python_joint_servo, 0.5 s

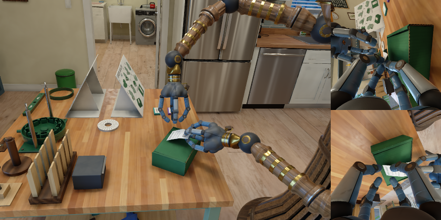R joints 22 103 -131 86 -46 43 112, 716 -57 152, -10 31 -94, -20 92 33, 40, tips 0 -29 179, 30 0 179, 0 30 179, -30 0 179. L joints 85 36 -128 120 -15 -31 89, 637 21 124, 82 -49 -31, -55 -49 -68, 0, tips 0 4 177, 20 1 177, 1 -14 176, -13 -1 180. Torso joints 393. Base. Camera 655 959 748, 9 -87 -48, -99 -13 5
right.servo_j([0.389, 1.804, -2.289, 1.495, -0.796, 0.756, 1.962])
right.gripper.move(0.040)
right.move_thumb(0.000, -0.029, 0.179)
right.move_index(0.030, 0.000, 0.179)
right.move_middle(0.000, 0.030, 0.179)
right.move_ring(-0.030, 0.000, 0.179)
left.servo_j([1.477, 0.620, -2.242, 2.090, -0.265, -0.541, 1.560])
left.gripper.move(0.000)
left.move_thumb(0.000, 0.004, 0.177)
left.move_index(0.020, 0.001, 0.177)
left.move_middle(0.001, -0.014, 0.176)
left.move_ring(-0.013, -0.001, 0.180)
torso.move(0.393)
base.move(0.000, 0.000, 0.000)

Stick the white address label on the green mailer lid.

right.servo_j([0.214, 1.809, -2.286, 1.498, -1.135, 0.862, 2.146])
left.servo_j([1.511, 0.611, -2.277, 2.066, -0.294, -0.510, 1.571])
left.move_thumb(0.000, -0.001, 0.174)
left.move_index(0.015, 0.003, 0.174)
left.move_middle(-0.001, -0.012, 0.175)
left.move_ring(0.000, 0.000, 0.172)
